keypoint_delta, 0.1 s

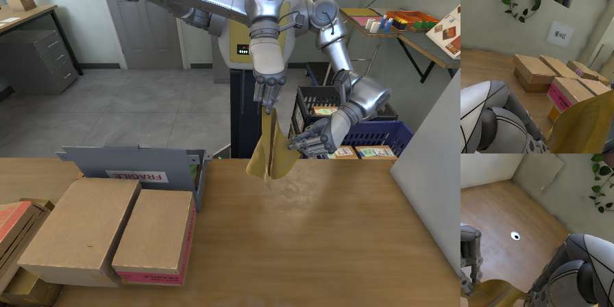R 86 312 485, -5 100 -1, 7 0 -100, 0, tips 17 43 136, 19 56 136, 7 48 68, -11 46 60. L 165 422 472, -80 57 16, 19 -1 98, 0, tips 17 -42 136, 18 -56 136, 7 -48 68, -11 -47 60. Base. Camera 682, -1 69 72, 100 1 0

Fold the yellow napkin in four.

R500500500t503527489i503477490m500500500r500500500 L500500500501500504499500496t502480493i503518493m500501500r500500500 B500500500
